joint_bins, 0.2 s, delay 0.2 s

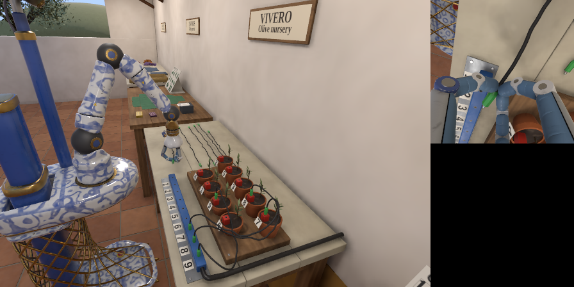R joints -35 22 -35 128 22 36 0, 411 25 90, 0 0 -100, 96 -27 0, 2, tips 0 -14 132, 1 2 132, -9 6 131. Torso joints 524. Base. Camera 143 -928 680, 41 79 -45, 89 -45 3

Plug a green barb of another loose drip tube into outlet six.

187 121 129 141 191 132 58 0 128 126 130 130 130 132 126 130 131 128 128 128 128
